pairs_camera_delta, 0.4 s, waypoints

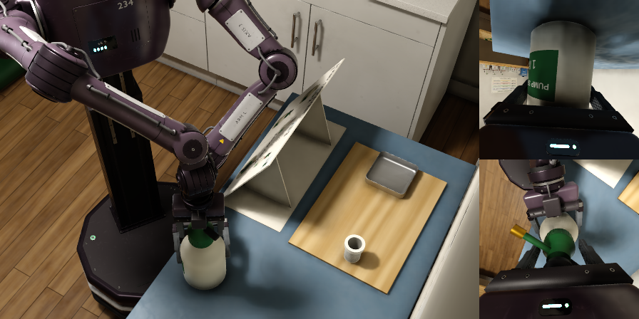R -89 165 1517, 0 62 78, 100 -3 2, 77. L -88 233 1597, 12 94 -31, 99 -10 7, 106. Base. Camera 1487, -1 -62 -79

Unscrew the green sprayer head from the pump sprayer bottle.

R: position x=-1 y=-28 z=-35 rotation rx=+0.0 ry=+0.4 rz=+0.5 | L: position x=+0 y=+0 z=+0 rotation rx=+0.3 ry=+0.1 rz=-0.3 grip=-10 | base forward=+0 left=+0 turn_left=+0.0
